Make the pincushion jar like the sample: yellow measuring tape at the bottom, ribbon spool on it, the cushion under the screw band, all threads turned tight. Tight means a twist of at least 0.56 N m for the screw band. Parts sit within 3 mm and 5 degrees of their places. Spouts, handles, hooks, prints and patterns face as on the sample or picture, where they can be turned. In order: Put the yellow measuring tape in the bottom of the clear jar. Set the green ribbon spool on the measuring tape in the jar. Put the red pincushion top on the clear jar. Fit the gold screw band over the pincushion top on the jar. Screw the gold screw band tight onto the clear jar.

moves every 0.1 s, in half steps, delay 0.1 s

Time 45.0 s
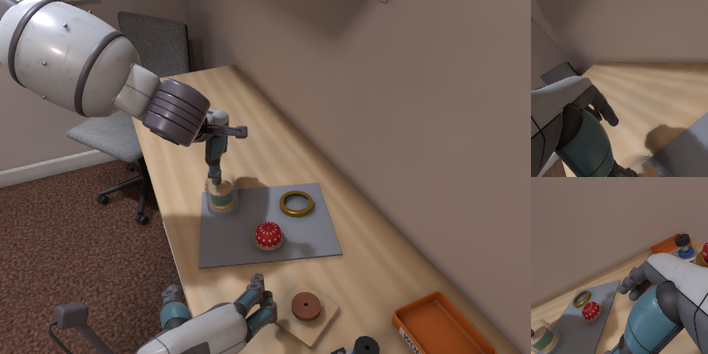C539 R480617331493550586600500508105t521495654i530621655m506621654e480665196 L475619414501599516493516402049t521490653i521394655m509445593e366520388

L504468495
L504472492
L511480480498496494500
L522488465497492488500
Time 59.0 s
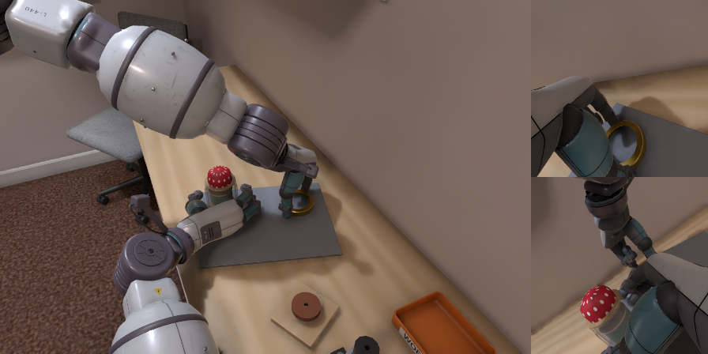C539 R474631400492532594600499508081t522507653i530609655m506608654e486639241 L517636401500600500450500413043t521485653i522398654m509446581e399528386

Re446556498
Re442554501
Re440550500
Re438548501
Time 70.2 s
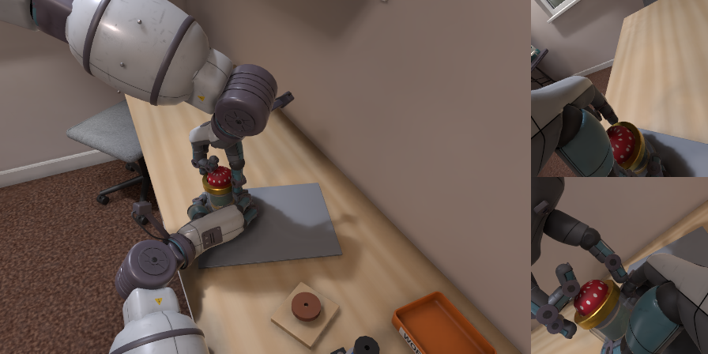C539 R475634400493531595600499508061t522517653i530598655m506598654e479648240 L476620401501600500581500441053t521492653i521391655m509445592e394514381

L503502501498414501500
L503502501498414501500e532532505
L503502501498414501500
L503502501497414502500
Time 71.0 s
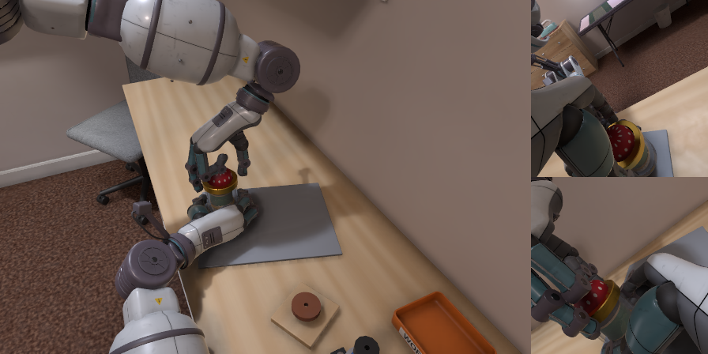C539 R474634400492531595600499508061t522517653i530598655m506598654e479648240 L477620402500600501583500556053t521492653i521391655m509445592e405523382

L499502503497414499500e454518524
L501502502498414497500
L499502503498414497500
L500500500499414498500
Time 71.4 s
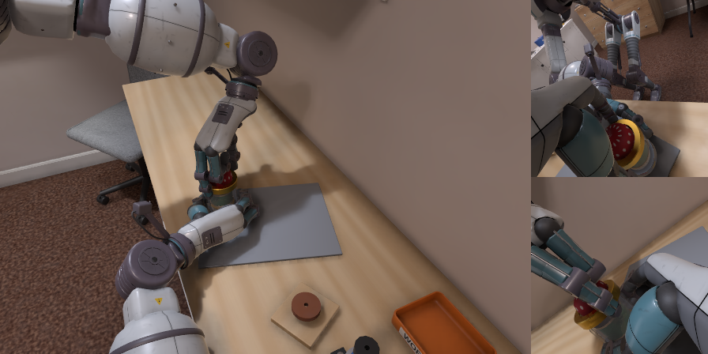C539 R474634400492531595600499508061t522517653i530598655m506598654e479648240 L477620402500600501535499594053t521492653i521391655m509445592e397526386

L500500500497414499500
L500500500498414497500
L498502501498414497500
L499502498498414497500e401488507
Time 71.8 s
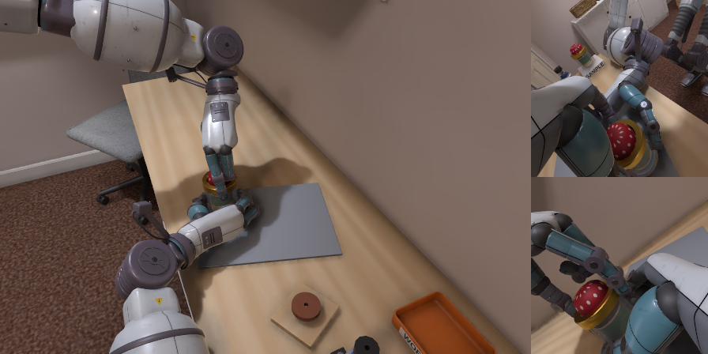C539 R474634400492531595600499508061t522517653i530598655m506598654e479648240 L476620402499600501475499597053t521492653i521391655m509445592e382524389

L501502497499414498500
L501502497501414497500
L501500497501414497500
L501500497501414497500
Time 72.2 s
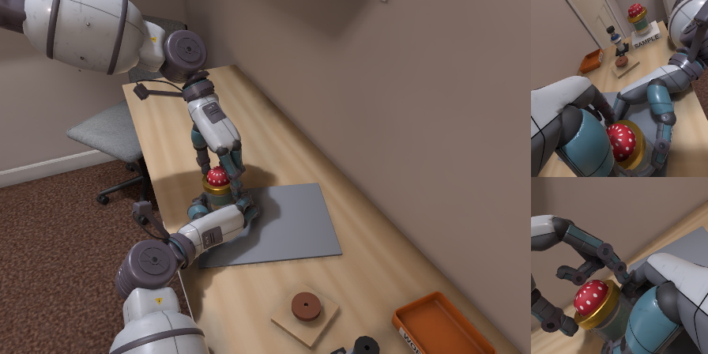C539 R475634400492531595600499508061t522517653i530598655m506598654e479648240 L476620402499600500424499565053t521492653i521391655m509445592e366519388

L501500497500414500500
L501502497500420500500
L499500498502432499500
L498500501502454499500
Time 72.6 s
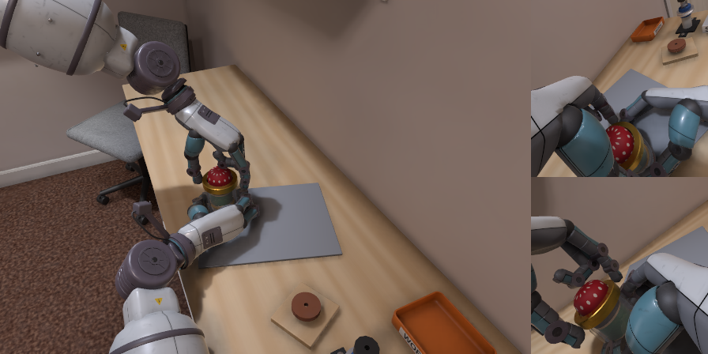C539 R475634400492531595600499508061t522516653i530598655m506598654e479648240 L476620402499600499401499513053t521492653i521391655m509445592e362504380

L499500503502478499500
L499502503
hold
hold
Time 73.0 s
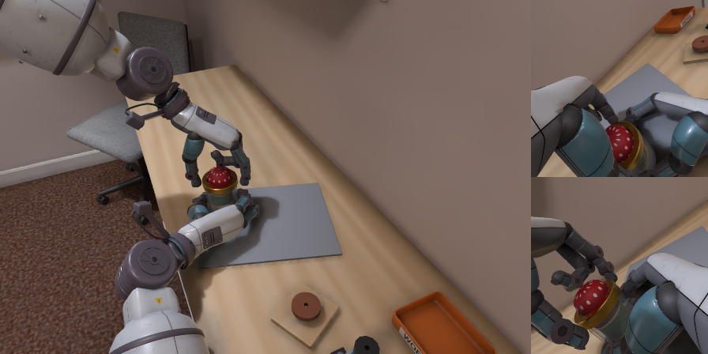C539 R474634400492531595600499508061t522517653i530598655m506598654e479648240 L476620402500600500400500498053t521492653i521391655m509445592e365496374

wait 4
L500502500t500496500i500503500
Lt500495500i500504500
L500502500t500495500i500504500
L500502500t500495500i500504500
Lt500501500i500505500
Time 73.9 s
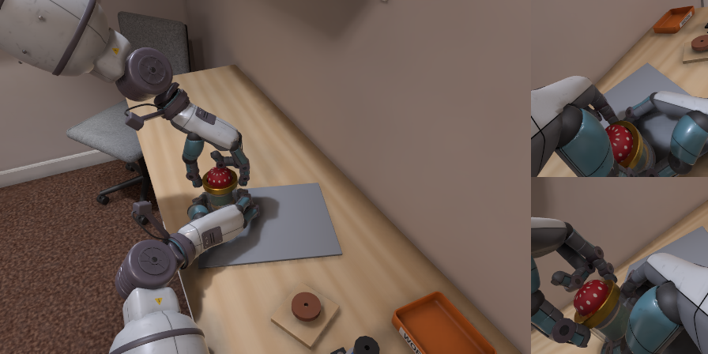C539 R474634400492531595600499508061t522517653i530598655m506598654e479648240 L475620402500600500400500498048t521489653i521395655m509445592e365496374

L500502500500504500500t500501500
L503502501500520500500t500495500
L501502502500542500500t501483499i502513499m500500497
L501502504500564500500t501474497i503523497m500501496
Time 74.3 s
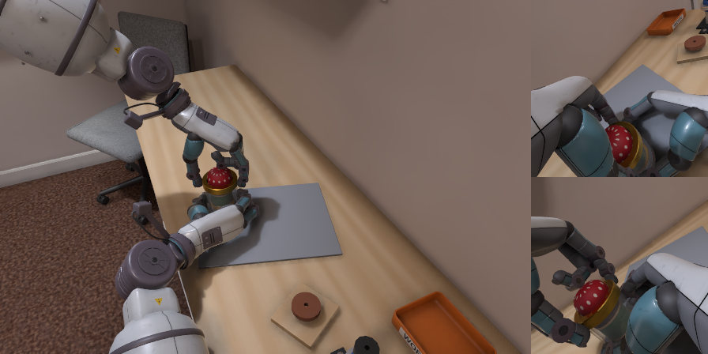C539 R475634399492531595600499508061t522516653i530598654m506598654e479648240 L476620402500600500400500507047t522489653i521398655m509445592e364498375

L501500504501576497500t500472497i503525497e476600560
L502500506501582497500t500471496i503527496m500500496
L502498506499582498500m500500496
L503498505500584500500m500500496
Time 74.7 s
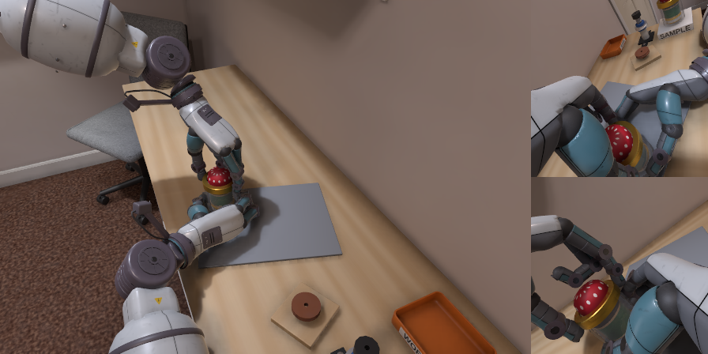C539 R475634400493531595600499508061t522517653i530598654m506598654e479648240 L475621402500600501418500557044t524487653i521399654m509446587e360515386

L503498505500584500500m500500496
L505498504500584500500
L505496504498582501500t498472496m500500496
L505496504498582501500
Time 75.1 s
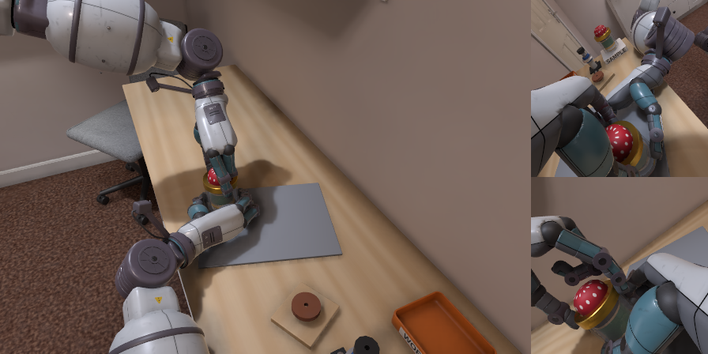C539 R475634400493531595600499508061t522517653i530598655m506598654e478648240 L476621402501600500463500593044t524486653i521399654m509446583e372524390

L507496503500584500500m500499497
L506496501500584500500
L507496500501584502500
L507496500503582501500
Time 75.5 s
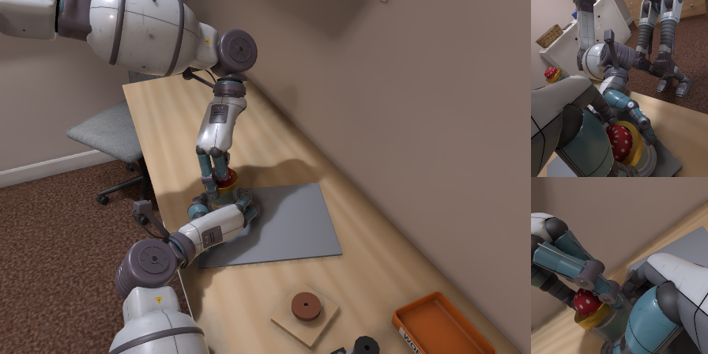C539 R475634400493531595600499508061t523517653i530598655m506598654e478648240 L476621402501600499520501598044t523486653i521399654m509445579e388527388

L506496498503582501500
Rt496526495m501489497 L504496499501584502500e551494479
L506496498501584502500
L505496497501584502500
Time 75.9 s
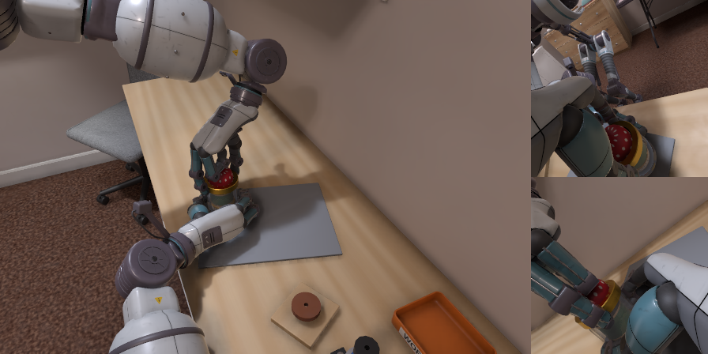C539 R475634400493531595600499508061t523517653i530598654m506598654e478648240 L476621402500600499571500571044t523486653i521399655m509445579e400526385

L505496497502584499500
L505496497502584499500
L502496496503582501500
L502496496503582501500t498472496i504527496m500499499e492474491
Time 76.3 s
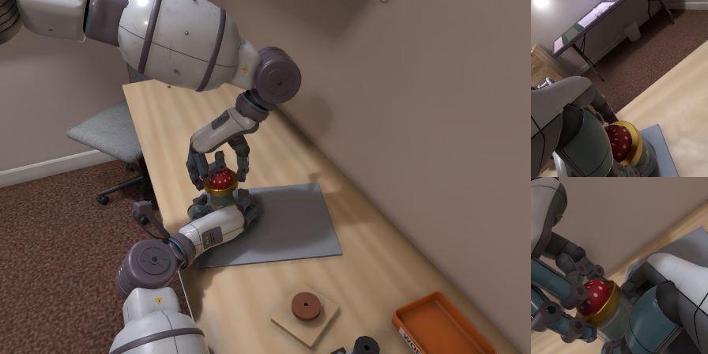C539 R475634400493531595600499508061t522517653i530598654m506599654e479648240 L476621402500600499598500520044t523486653i521399655m509445579e404523382

L502496496503584501500
L501496497500584500500
L501498497500584500500
L499498496502584499500
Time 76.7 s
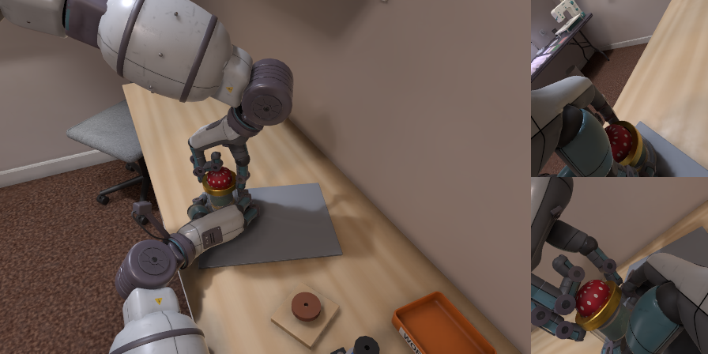C539 R475634399493531595600499508061t521516653i530597654m506598654e479648240 L476621401500600499593500463044t522486653i522399655m509444578e401518381

L498498497502584499500e444484510
L498498497502584499500
L497500499502584499500
L497500499500584500500
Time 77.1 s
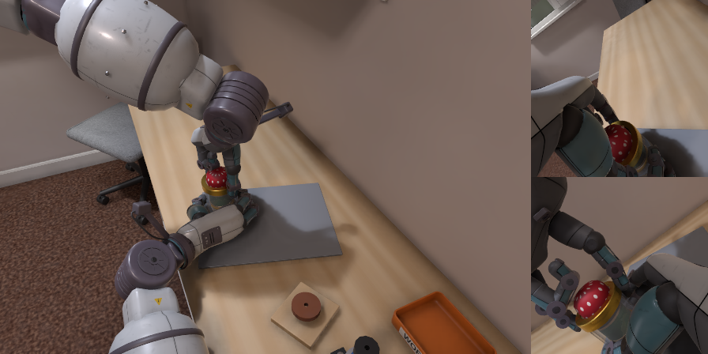C539 R474633400492531595600499508061t521516653i530597654m507598654e479648240 L476621401499600500556500417044t522486653i522399655m509444578e391515382

Rt499527496m500489498 L497500499500584500500e411512522
L497500499499584498500
L498502501501584497500
L498502501501584497500
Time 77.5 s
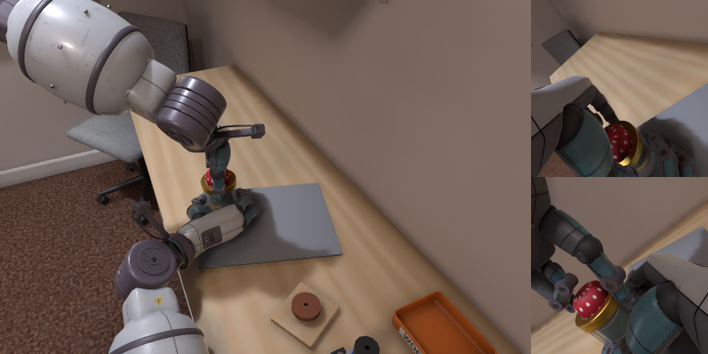C539 R474633400492531595600499508061t521516653i530597654m507598654e479648240 L476621401499600500501500400044t522486653i522399655m509444578e374516386

L498502501499584498500
L498502501499584498500
L498502501499584498500e401566519
L499502503499584498500
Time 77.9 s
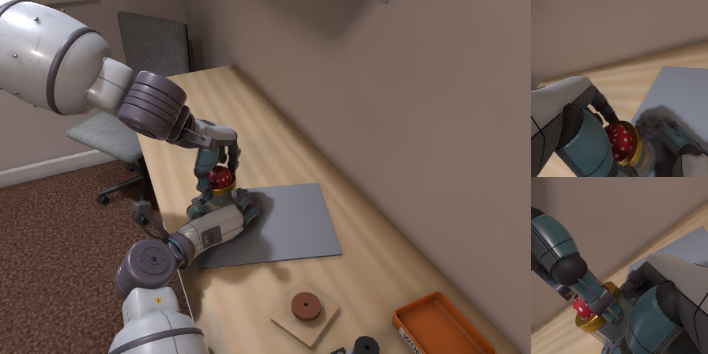C539 R474633400492531595600499508061t521516653i530597654m506598654e479648240 L476621401499600501446500416044t522486653i522399655m509444578e355524390

L499504503499582498500e430548507
Rt500528496 L501504502499572498500e456518499
L501504502499558498500e476504497
L501502504497536499500
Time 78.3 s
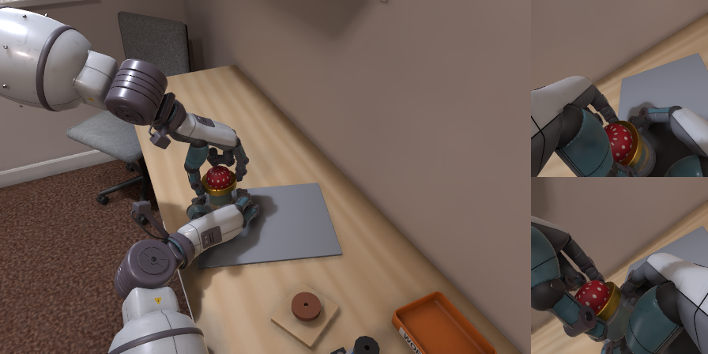C539 R474634400492531595600499508061t522516653i530597654m506598654e478648240 L475621401500600501411500455044t522486653i522399655m509444578e342533392

L501502504
Lt500472496
hold
Lt500479498i501521498
Lt500493500i500507500
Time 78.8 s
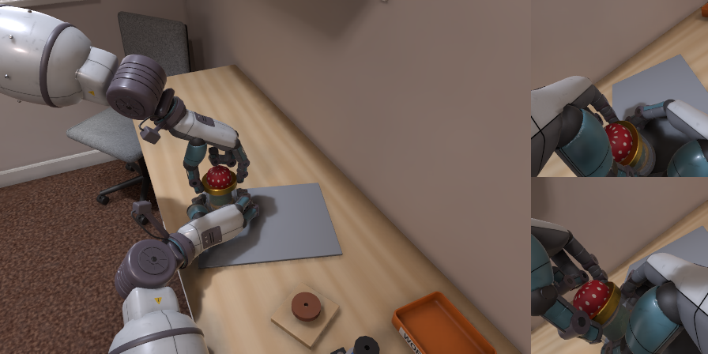C539 R474634400492531595600499508061t522516653i530597654m506598654e478648240 L475621401500600500406500465045t522486653i522399655m509444578e340533391

L499504503t500501500i500499500
hold
Lt499500500i500499500
L501502502t499500500
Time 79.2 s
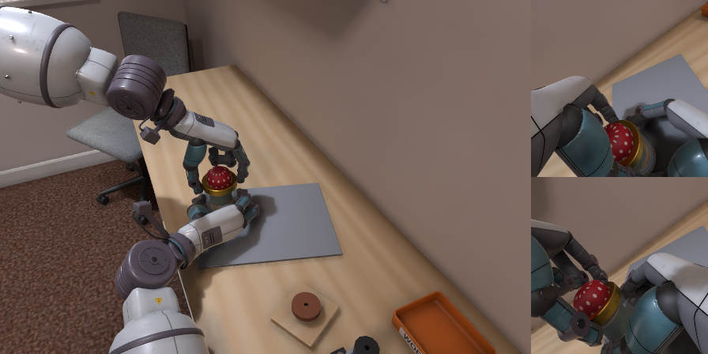C539 R474634400492531595600499508061t522516653i530597654m506598654e478648240 L475621402500600500406500465048t523488653i522397655m509444578e340533391

L501502502500498500500t499502500i500498500
L500498500500484500500t499505500i500494500m500501504
L500496500500468500500t499505500m500502509
L502496499500454500500t499503500i499497500m500502509
L503498501502444499500m500501509
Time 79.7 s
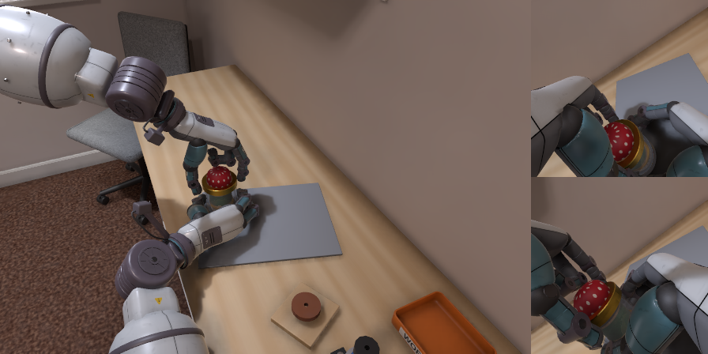C539 R474634400492531595600499508061t522516653i530597654m506598654e479648240 L475621402500600500411500455054t521492653i522392655m509445582e341531391

L500500500502434499500t500499500m500500506
L500500500501426502500
L499500498501422502500m500499503
L502500499501422502500
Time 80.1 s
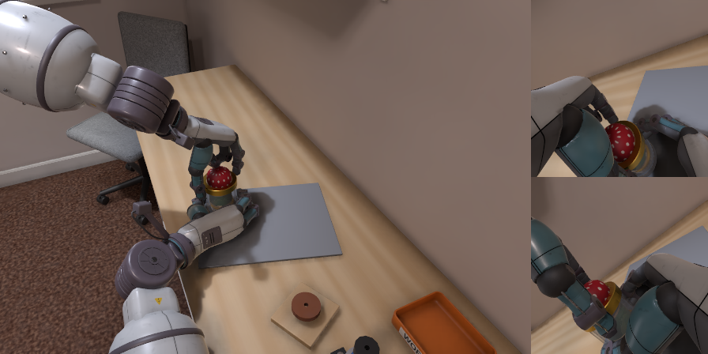C539 R474634400492531595600499508061t522516653i530597654m506598654e479648240 L475621402500600500439500421054t521493653i521392655m509446591e350523389

L502502499501422502500m499500502e594458482
L500502500501422502500
L502502499499422503500
L502502499499422503500
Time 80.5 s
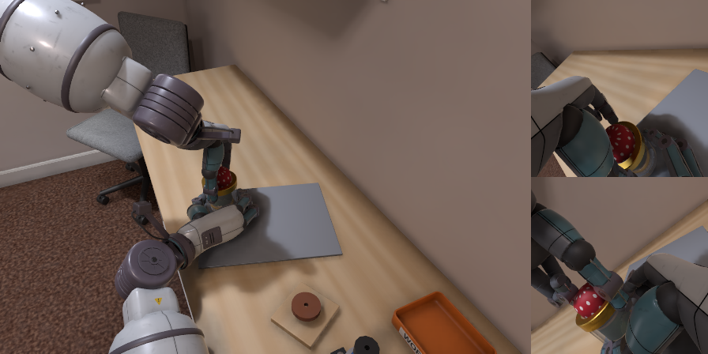C539 R474634400492531595600499508061t522516653i530597654m506598654e478648240 L475621401501600500490500401054t521493653i521392655m508446593e368515386

L502502499501422504500
L502502499501424504500e584496481
L503502498499432503500e560524500
L502502499498446501500m501500500e540534509
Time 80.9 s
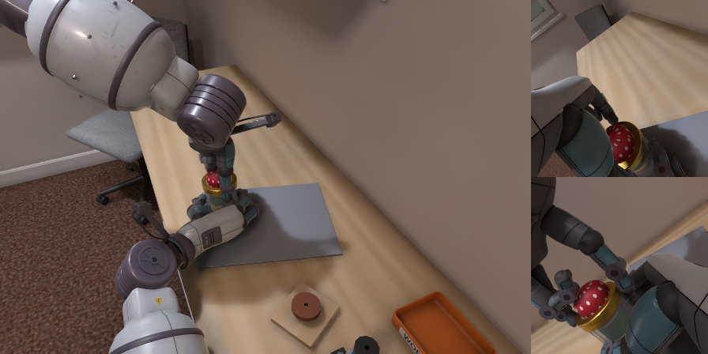C539 R474634400492531595600499508061t522516653i530597654m506598654e478648240 L476621401501600501543500410054t521493653i521392655m508446594e386511381

L498502501498468501500
Lm500500499
hold
hold
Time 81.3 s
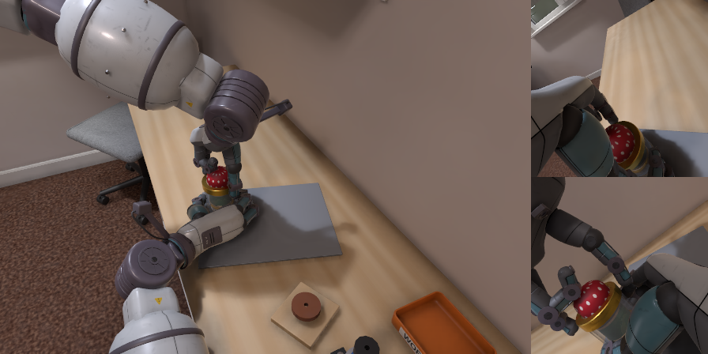C539 R474634400492531595600499508061t522516653i530597654m506598654e479648240 L476621401500600500565500424054t521493653i521392655m509446593e391515383

L500504500t500499500i500501500
Lt500496500i500504500
hold
Lt500496500i500504500
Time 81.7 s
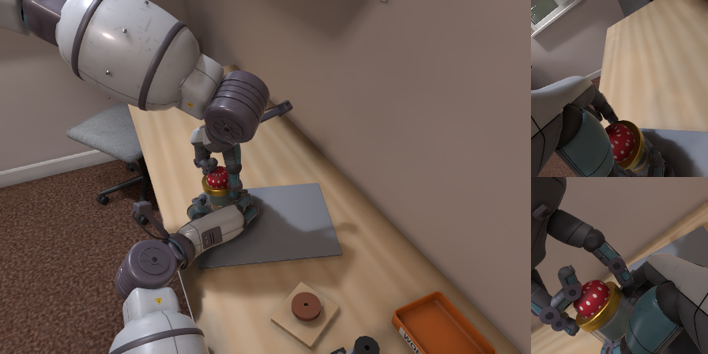C539 R474634400492531595600499508061t522516653i530597654m506598654e479648240 L476621401500600500565500424052t521492653i521393655m508446592e391515383

Lt500496500i500505500
L501502502500502500500t500496500i500499500
L501502502500514500500t500496500i500499500
L500502500500530500500i501505500
L498502501500544500500t501487499i502516499m500500497
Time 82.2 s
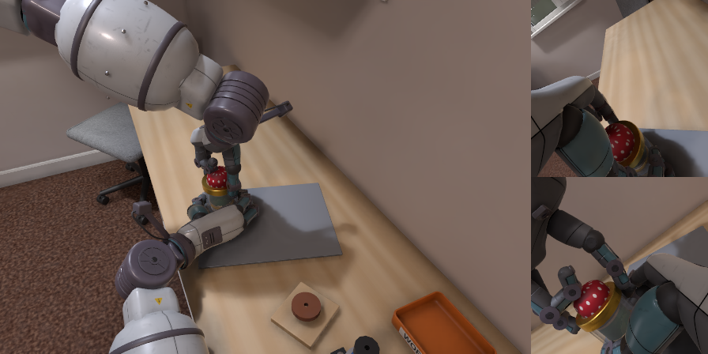C539 R474634400492531595600499508061t522516653i530597654m506597654e479648240 L476621401500600500562500422046t521487653i521395655m508446592e390515383

L498504501500552500500t501477497i503525497m501500496
L498504501500556500500t501474497i503526497e442508515
L500502500500554500500t501472496i503527497m500500496
L498502501500548500500m500500496
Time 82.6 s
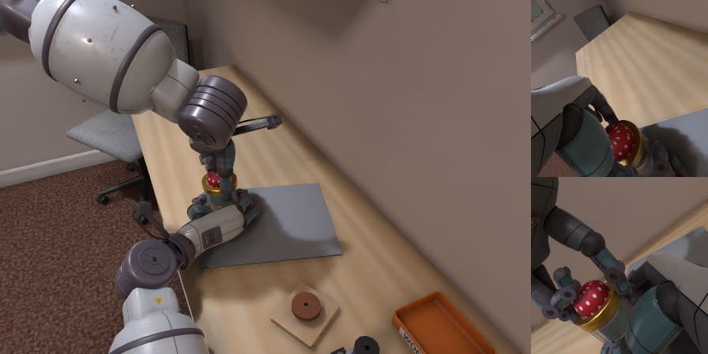C539 R474634400492531595600499508061t522516653i530597654m506598654e478648240 L476621401499600500531500405043t522485653i522398654m509446589e381515385

L501502502499542498500m500500496
L501502502499540498500m500500496
L499504503501538497500
L498504501502538499500m500500496e449522513
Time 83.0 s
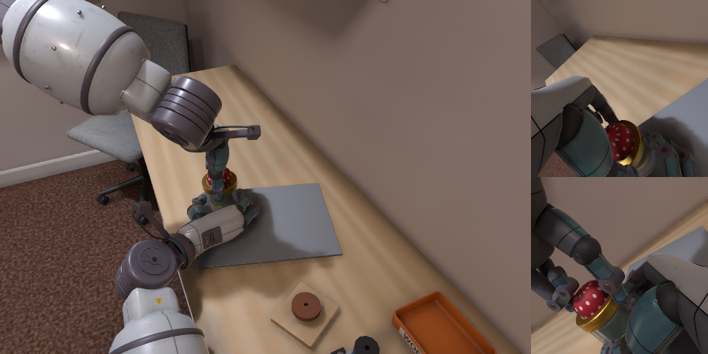C539 R474634400492531595600499508061t522516653i530597654m506598654e479648240 L476621401499600500500500400043t522485653i521398655m509446584e371517387

L500504500500538500500
L499504503499540498500
L499504503499540498500i503527496m500499498
L499504503499540498500
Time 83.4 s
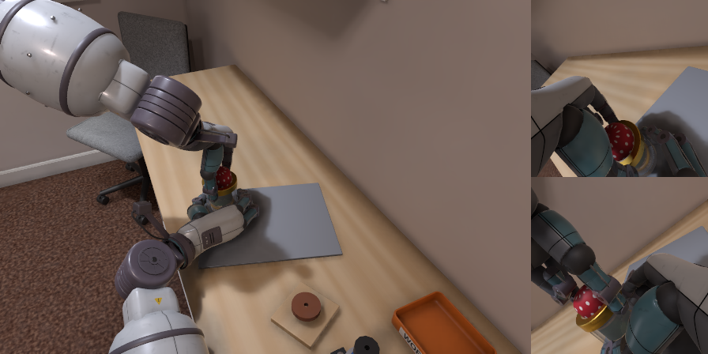C539 R474634400493531595600499508061t522516653i530597654m506597654e478648240 L476621401499600501473501404043t523485653i521398655m509446580e361521389

L502504503500540500500
L501504502500540500500t496473496
L501506502499540498500
L503506501499532498500t492473496
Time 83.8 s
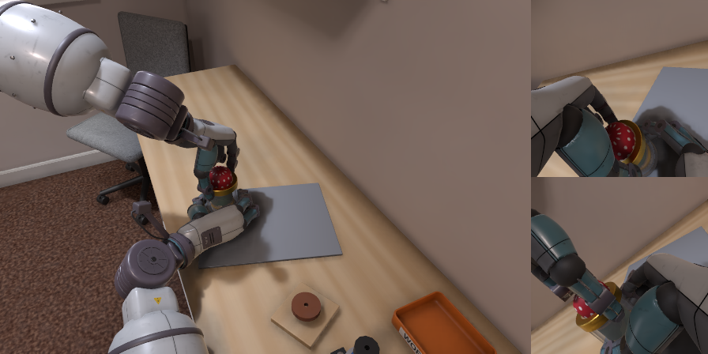C539 R475634400494531595600499507061t523515653i530597654m506597654e478648240 L475621401499600501448500414044t528485653i520398654m509445579e352526391

R501500502500500500500 L500500500500490500500
Rt497528495m501491499
R502502499 Lt491473495i505528496
hold
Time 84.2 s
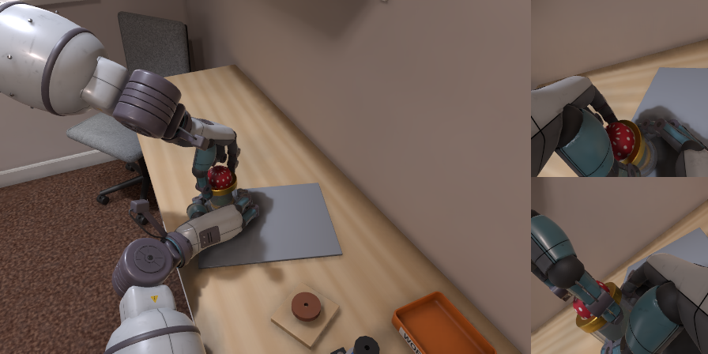C539 R475634400495531595600499505061t522515654i529596654m506597654e477649241 L475621401500600501448500415044t525485653i520398654m509445579e352526391

hold
L501502502500510500500
L503502501501516502500
L500502500500520500500
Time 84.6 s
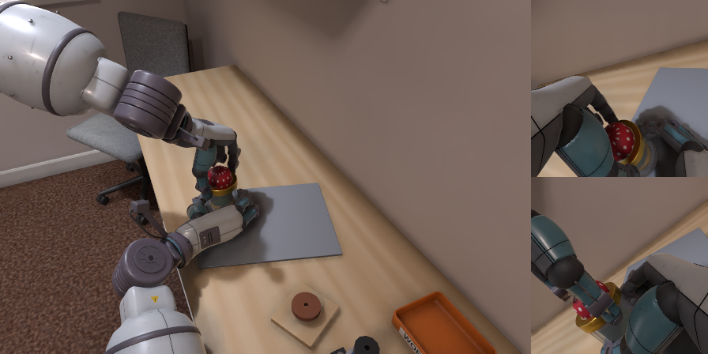C539 R475634400495531595600499505061t522515654i530597654m507597654e477649241 L475621401500600501446501416044t525485653i521398654m509445579e352526391

L498502501500520500500t492473496
hold
hold
L501502502500506500500t489473495
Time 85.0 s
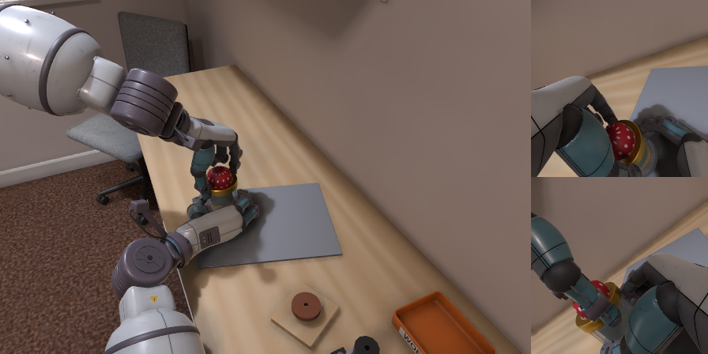C539 R475634400496531595600499504061t523515654i529596654m507597654e477649241 L475621401499600501439501421044t527485653i520398654m509445579e349528391

hold
hold
Re490516492 Lt488473495
Re466534492
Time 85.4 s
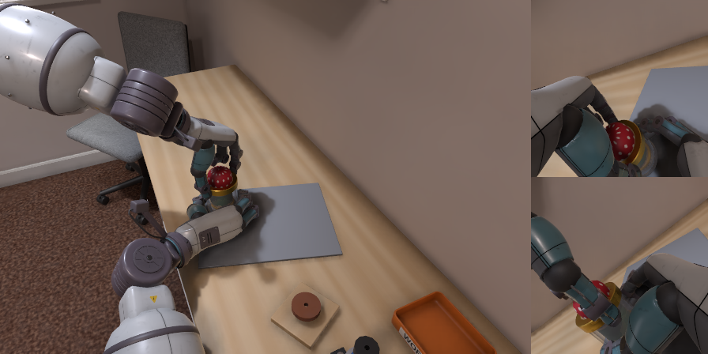C539 R475634400497531595600499504061t523515654i529596654m507597654e477649241 L475621401499600501439501421044t527485653i520398654m509445579e349528391

Re449544493
R500502500500494500500e443544495
Re442542496 L498502501t487473495i505528496
Re438540498
